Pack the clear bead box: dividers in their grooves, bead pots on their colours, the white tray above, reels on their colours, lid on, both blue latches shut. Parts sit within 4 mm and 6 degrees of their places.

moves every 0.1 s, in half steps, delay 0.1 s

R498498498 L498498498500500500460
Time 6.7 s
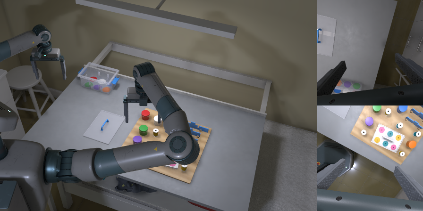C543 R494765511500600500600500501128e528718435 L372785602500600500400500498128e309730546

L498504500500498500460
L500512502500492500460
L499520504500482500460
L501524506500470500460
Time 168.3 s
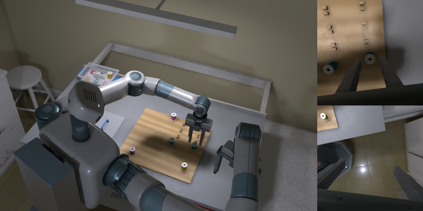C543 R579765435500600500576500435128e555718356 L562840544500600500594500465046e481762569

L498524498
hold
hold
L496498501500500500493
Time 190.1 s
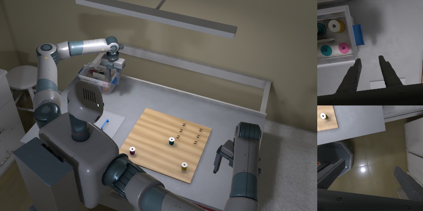C543 R579765435500600500576500435128e555718356 L450824642500600501594500466045e371753609

L599510387
L599510387
L599510387e588500508
L599510387e596500506
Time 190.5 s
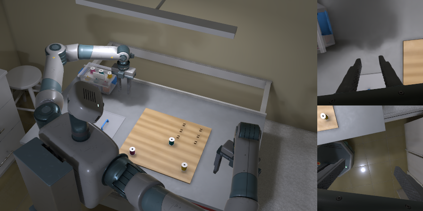C543 R579765435500600500576500435128e555718356 L466826624500600501594500466045e382754611

L599510387e601498502
L597512386e609498497
L597510388e612504494
L597510388e617502488
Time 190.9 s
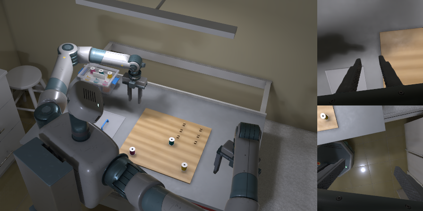C543 R579765435500600500576500435128e555718356 L482828606500600500594500466045e398753612

L599510387
L599510387
L599510387
L597510388
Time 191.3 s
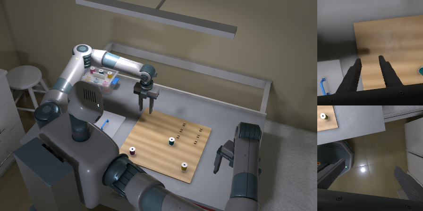C543 R579765435500600500576500435128e555718356 L498830589500600500594500466045e416754610

L597510388
L597510388
L597508388
L592508394
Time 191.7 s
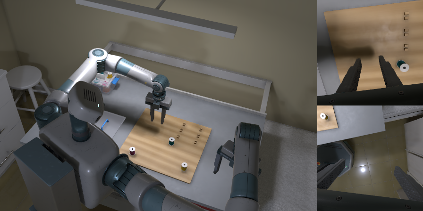C543 R579765435500600500576500435128e555718356 L514832572500600500594500466045e436755604

L584508403e608506439
L568506421
L549504442
L529502464
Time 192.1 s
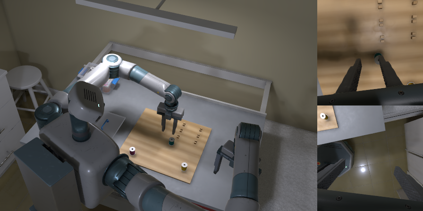C543 R579765435500600500576500435128e555718356 L529833556500600500594500466045e453756595

hold
hold
hold
hold
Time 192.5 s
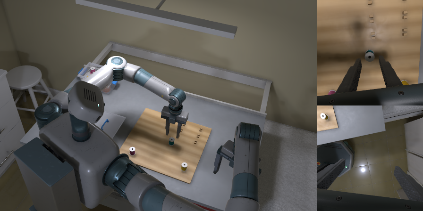C543 R579765435500600500576500435128e555718356 L533834551500600500594500466045e458757592

hold
hold
hold
L496498501
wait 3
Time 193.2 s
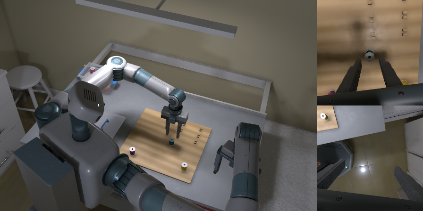C543 R579765435500600500576500435128e555718356 L533834552500600500594500466045e458757592

L496512501
L496528501
L496550501
L496560501500502500500
L496556501
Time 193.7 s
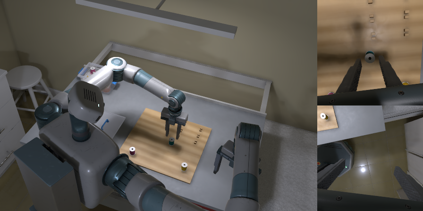C543 R579765435500600500576500435128e555718356 L532837552500600500594500466045e458759592

L496544499
hold
hold
L498502500
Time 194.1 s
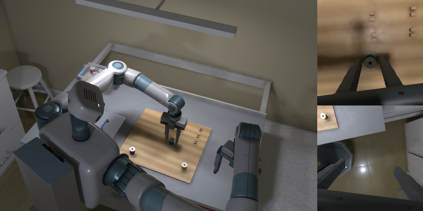C543 R579765435500600500576500435128e555718356 L532845552500600500594500465045e458764592

L498500502500500500494
hold
hold
hold
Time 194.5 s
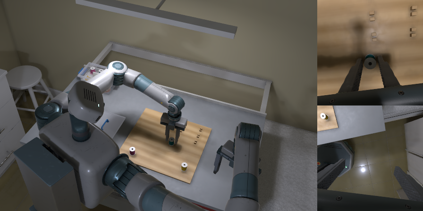C543 R579765435500600500576500435128e555718356 L532846552500600500594500465039e458764592

L496498499500500500460
hold
hold
L498498500
L498496500
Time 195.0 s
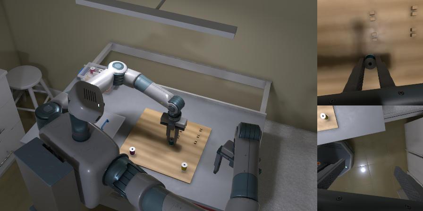C543 R579765435500600500576500435128e555718356 L532846552500600500594500465029e458764592

L498482500
L496464501
L486432510
L473406522
L451396546
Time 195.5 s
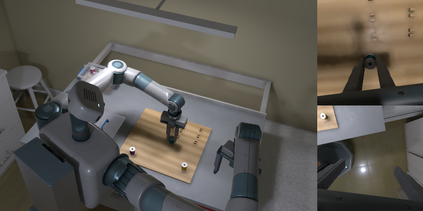C543 R579766435500600500576500435128e555718356 L532842552500600500594500465029e457762592

L428404569
L411422586
L397440597
L393456602e377472553
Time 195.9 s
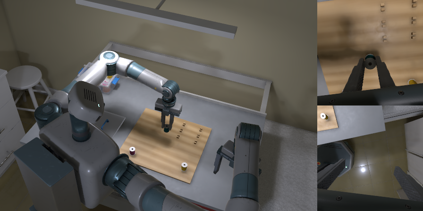C543 R579765435500600500576500435128e555718356 L523827561500600500594500465029e446753599

L390468606
L388478607
L388486607
L388492607
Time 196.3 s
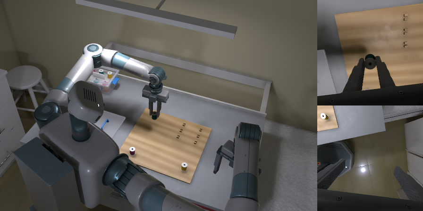C543 R579765435500600500576500435128e555718356 L506821578500600500594500465029e426749607

L388494607
L388496607
L388498609e373506510
L388500609e382502503
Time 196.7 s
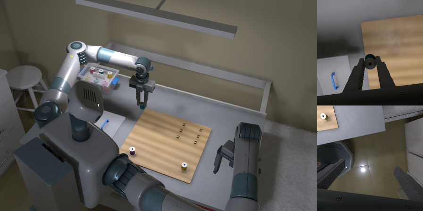C543 R579765435500600500576500435128e555718356 L489820595500600500594500465029e405750611

L386500609
L388498609
L386498609
L388498609
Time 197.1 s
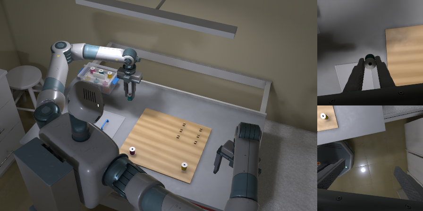C543 R579765435500600500576500435128e555718356 L471820612500600500594500465029e386751611

L388500607
L388498607e419506485
L388498607e428504484
L388498607e434504483
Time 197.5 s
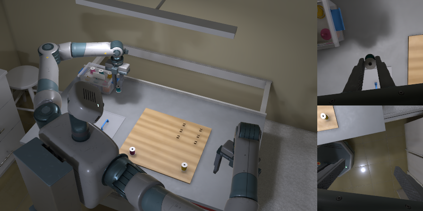C543 R579765435500600500576500435128e555718356 L454820629500600499594500465029e371753609

L388500607e446506484
L388498607e454504485
L390498608e462502486
L397498599502498500500
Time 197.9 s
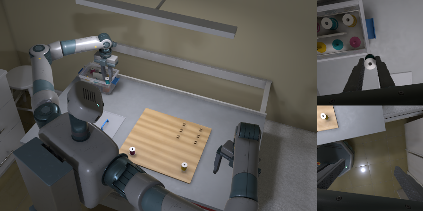C543 R579765435500600500576500435128e555718356 L437820646500600499594499465029e361753607

L409498586
L430498565
L451498546
L472498526
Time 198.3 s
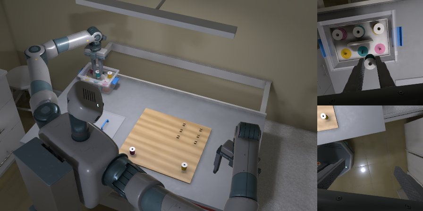C543 R579765436500600500576500435128e555718356 L422820661500600499594499466029e357754605

hold
L493498503
hold
hold
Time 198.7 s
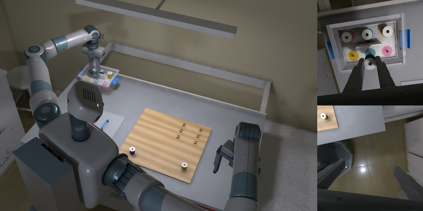C543 R579765436500600500576500435128e555718356 L418820664500600500594500466029e357754605

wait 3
L501498496
hold
hold
L500498498
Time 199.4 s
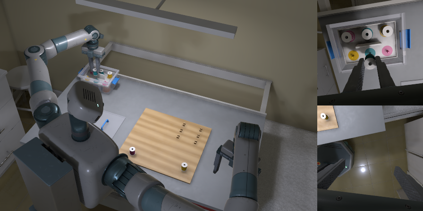C543 R579765435500600500576500435128e555718356 L418820664500600500594500466029e357754605

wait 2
L500512500
L500528500
L498544500
L498552498
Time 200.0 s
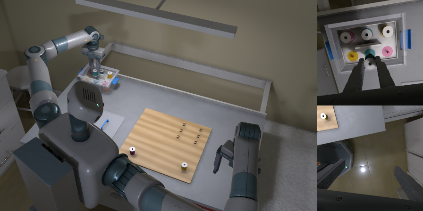C543 R579765435500600500576500435128e555718356 L419822664500600500594500466029e357755605

L498554498
L498548498
L498540498
L500530498
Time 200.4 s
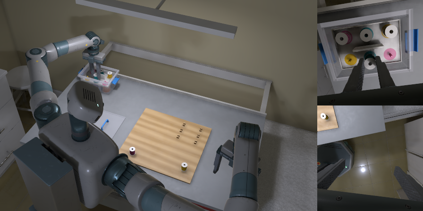C543 R579765436500600500576500435128e555718356 L418831664500600500594500466029e357758605

hold
L500508498
hold
hold
L498500500500500498510
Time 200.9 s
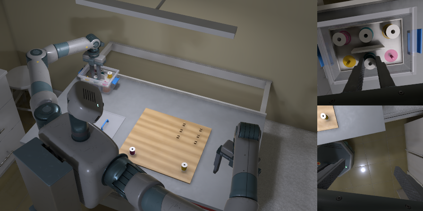C543 R579765435500600500576500435128e555718356 L418834664500600500594500466029e357759605

L498500500500500498507
hold
hold
L498490498
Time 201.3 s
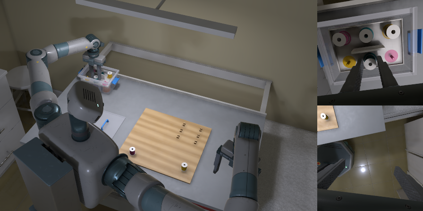C543 R579765436500600500576500435128e555718356 L418834664501600500594500466036e357759605

L500474498
L500452498
L500430498
L506428489500500500510
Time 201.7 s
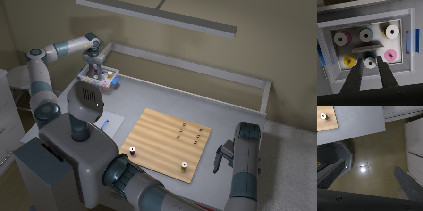C543 R579765436500600500576500435128e555718356 L418831664501600500594499466036e357758605

L520442471e504472501
L542466445e508482503
L564484418e510486503
L581494398e515498506
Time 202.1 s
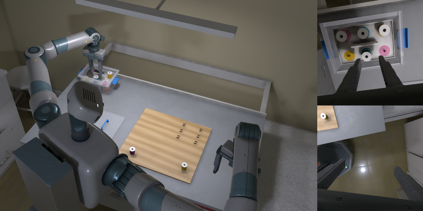C543 R579765435500600500576500435128e555718356 L421822661501600500594499466046e356754605

L591500386e525500510
L596504380e531496510
L598506379e542498514
L596508378e550496515
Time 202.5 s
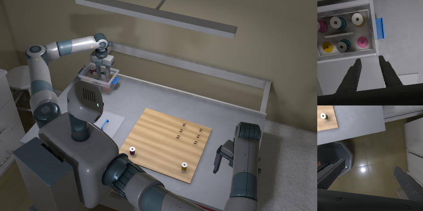C543 R579765435500600500576500435128e555718356 L435822645500600501594500466046e359754606

L596508378
L596508378
L596508378
L596510378
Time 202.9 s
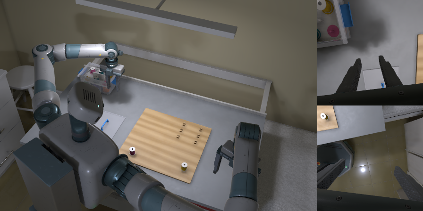C543 R579765435500600500576500435128e555718356 L451823626500600501594500466046e367753608

L596510378
L596510378
L596508378e616496510
L596510378e618496507
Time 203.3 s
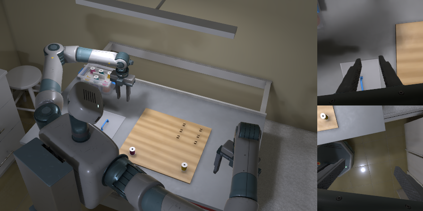C543 R579765435500600500576500435128e555718356 L466825607500600501594500466046e381754611

L596510380e629496500
L596510380
L596508380
L596508380
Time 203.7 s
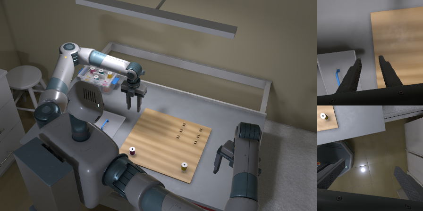C543 R579765435500600500576500435128e555718356 L482827588500600501594500466046e400753612

L596510380
L596510380e640504465
L596510380
L596508380
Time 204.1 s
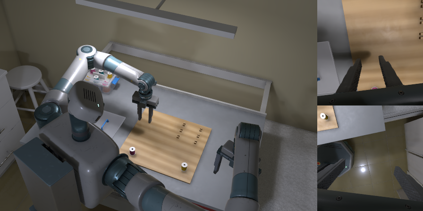C543 R579765435500600500576500435128e555718356 L498828570500600500594500466046e422754608

L594508380
L594510380
L594510380
L596510380
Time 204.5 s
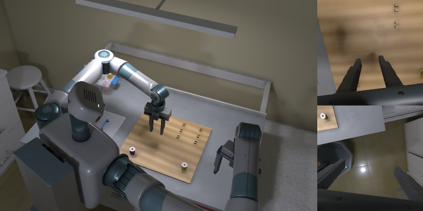C543 R579765435500600500576500435128e555718356 L513830551500600500594500466046e444755600

L596508380
L596508378
L596508378e614508397
L591508384e601506397
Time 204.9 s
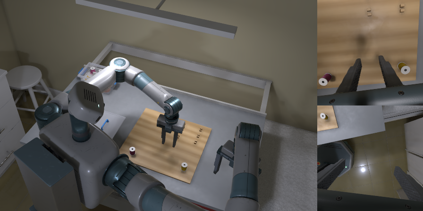C543 R579765435500600500576500435128e555718356 L529832532500600500594500466046e464757587

L584508395
L567506415
L547502438
L530500462
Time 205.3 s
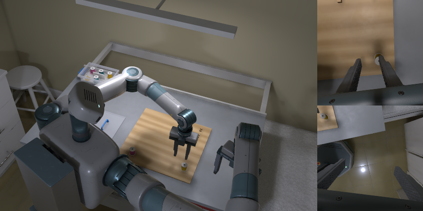C543 R579766435500600500576500435128e555718356 L543833515500600500594500466046e479758571

L513500480
hold
hold
hold
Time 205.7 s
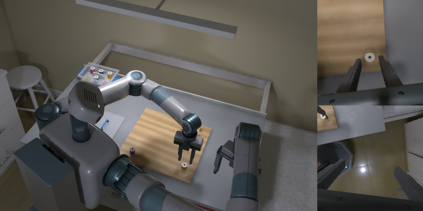C543 R579765435500600500576500435128e555718356 L547834510500600500594500466046e483758566

hold
hold
hold
L496498501
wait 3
L496512501
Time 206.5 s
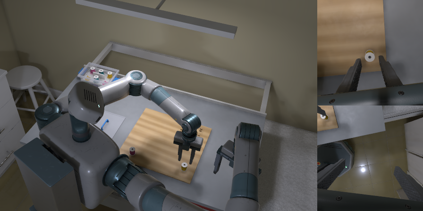C543 R579765435500600500576500435128e555718356 L547834510501600500594499466046e483758566

L496528501
L496548501
L498560502
L498556500
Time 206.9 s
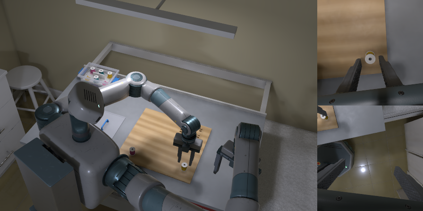C543 R579765435500600500576500435128e555718356 L547839511500600500594500466046e483760567

L498542500500502500500
hold
hold
L498502500500500500500
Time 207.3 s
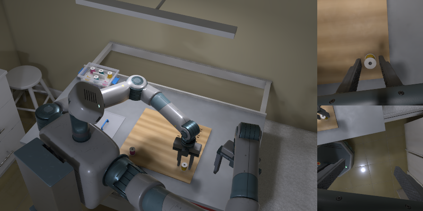C543 R579765435500600500576500435128e555718356 L547845511500600500594500465046e483765566

L498500500500500500494
hold
hold
L496498499500500500460
